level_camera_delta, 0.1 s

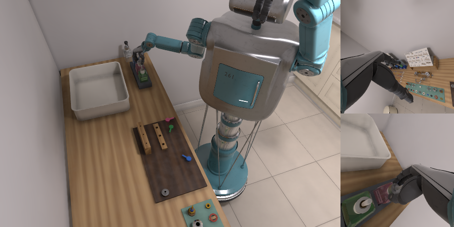R -206 1010 1361, 0 100 0, -77 0 64, 31, tips 16 23 124, 24 69 125, 6 70 126. L 214 266 556, -9 98 -16, 46 19 87, 96, tips 15 12 123, 21 -106 124, 4 -106 125. Base. Camera 1133, 0 75 66, 100 0 0

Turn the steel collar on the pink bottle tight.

R500500500500489499508t500495500i500505500m500506500 L500500500
